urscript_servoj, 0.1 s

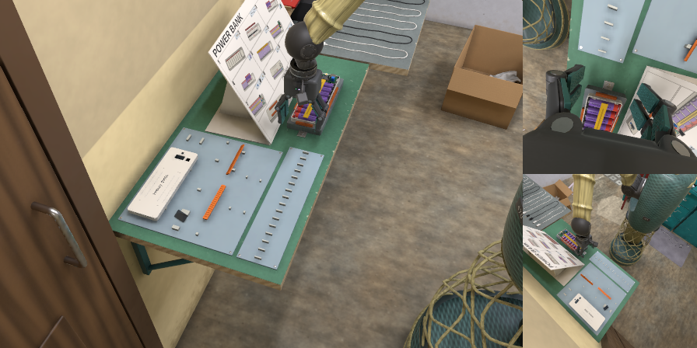R joints 153 16 3 115 -26 -40 -59, 661 -299 74, 0 -1 -100, 96 -28 0, 86. Torso joints 520. Camera 650 665 926, 8 -67 -74, -100 -9 -3
servoj([2.6637, 0.2850, 0.0500, 2.0035, -0.4457, -0.7047, -1.0252])
rq_move(59)
set_torso([0.520])

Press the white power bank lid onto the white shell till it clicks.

servoj([2.6140, 0.2371, 0.1183, 1.9446, -0.4074, -0.7203, -0.9898])
